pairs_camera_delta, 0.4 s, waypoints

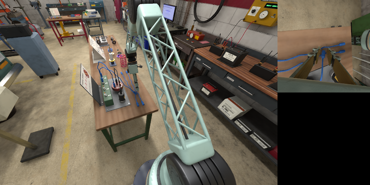R -16 -47 1041, 17 90 41, 4 41 -91, 31. Camera 1585, 0 -70 -72

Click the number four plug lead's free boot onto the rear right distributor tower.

position x=-24 y=+28 z=+10 rotation rx=-0.8 ry=+0.8 rz=-1.2
